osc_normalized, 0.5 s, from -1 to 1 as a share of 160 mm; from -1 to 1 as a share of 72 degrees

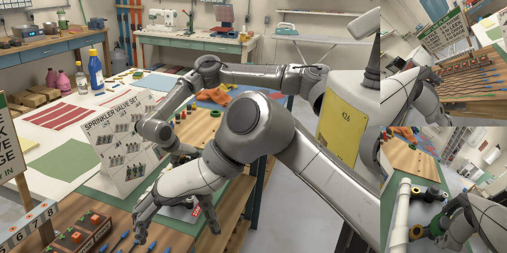R 540 -215 901, 0 -1 -100, -89 -46 0, 50, tips 13 18 134, 26 84 135, 7 85 135, -11 47 60. L 561 334 1178, 0 0 -100, -100 0 0, 104, tips 9 10 133, 25 -112 135, 7 -113 135, -11 -113 131. Base. Camera 560 716 1567, -4 -89 -46, -100 4 1

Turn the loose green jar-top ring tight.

[-0.005, -0.007, 0.000, 0.002, 0.001, -0.809, 0.33, 0.000, 0.000, 0.000, 0.000, 0.000, 0.000, 0.000, 0.000, 0.000, 0.000, 0.000, 0.000, -0.001, -0.003, 0.001, 0.000, 0.000, 0.000, -1.00, 0.000, 0.000, 0.000, 0.000, 0.000, 0.000, 0.000, 0.000, 0.000, 0.000, 0.000, 0.000, 0.000, 0.000, 0.000]
